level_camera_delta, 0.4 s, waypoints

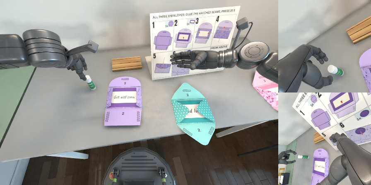R 151 319 338, -95 16 -27, -16 49 86, 96, tips 15 -36 106, 21 130 107, 4 131 108, -12 131 105, -31 125 83. L -237 369 331, 0 100 0, 31 0 -95, 42, tips 15 -19 124, 23 -75 125, 7 -75 125, -10 -40 66, -21 -39 60. Base. Head 0 49. Camera 494, 0 85 53, 100 0 0

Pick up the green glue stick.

R501487510477533516500t500500500i500500500m500500499r500500500l500500500 L500500500500500500499t500500500i500499500m500500500r500500500l500500499 B500500500
